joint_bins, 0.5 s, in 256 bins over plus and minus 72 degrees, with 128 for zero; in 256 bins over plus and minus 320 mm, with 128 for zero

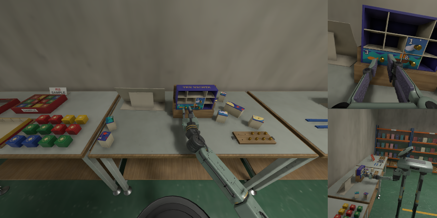R joints 84 59 -100 128 -13 -35 -119, 811 -23 98, 98 20 0, 20 -97 14, 26. Torso joints 617. Base. Head 11 39. Camera 240 17 558, 76 15 -63, 20 -98 0

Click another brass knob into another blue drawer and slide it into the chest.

135 146 145 137 185 88 145 54 128 128 128 128 128 128
